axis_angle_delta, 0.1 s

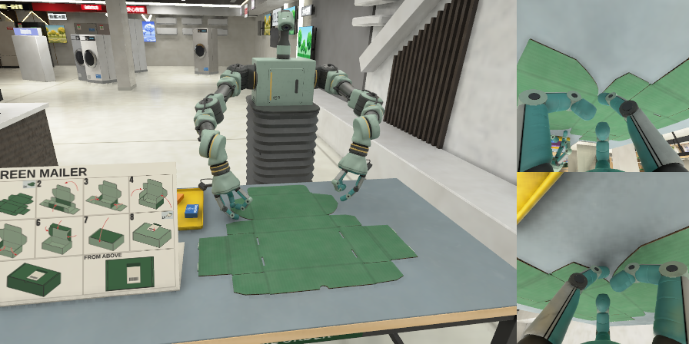R 694 -285 13, 19 27 -94, -48 86 15, 11, tips 0 3 145, 17 9 109, -16 9 108. L 688 74 57, 15 -28 -95, 53 83 -16, 9, tips 0 0 147, 16 -9 108, -17 -10 108. Base. Camera 1609 -357 553, -91 14 -39, 15 99 2

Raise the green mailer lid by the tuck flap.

right position: -0.1 0.2 -0.5; rotation: 0.51 0.85 0.13 0.1; gripper: 0.9; thumb: 0.0 -0.4 0.2; index: 0.0 0.0 0.1; middle: 0.0 0.0 0.0
left position: 0.4 -0.4 -4.7; rotation: -0.09 0.02 1.00 3.2; thumb: 0.0 0.0 0.0; index: 0.0 0.0 0.0; middle: 0.0 0.0 0.0
base: 0.0 0.0 0.0
